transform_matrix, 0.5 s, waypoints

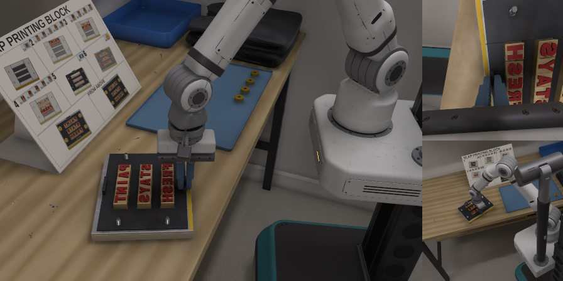R 478 299 40, 1 0 -100, 99 16 1, 5. Camera 397 988 655, 4 -81 -59, -100 -8 5
matrix: -0.158 0.987 0.012 0.478 0.988 0.158 0.000 0.299 -0.002 0.012 -1.000 0.040; gripper: 0.005

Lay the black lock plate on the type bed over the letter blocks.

matrix: -0.158 0.987 0.013 0.478 0.987 0.158 0.000 0.299 -0.002 0.012 -1.000 0.040; gripper: 0.020
